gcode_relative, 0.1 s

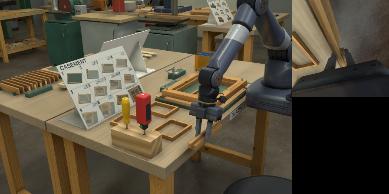R 165 561 39, 1 21 -98, -100 1 0, 29. Base. Camera -342 1530 642, 58 -73 -38, -79 -61 -4

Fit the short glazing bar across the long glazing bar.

G91 G1 X0.7 Y-1.8 Z17.2 A0.0 B0.0 C-0.5 S0.0
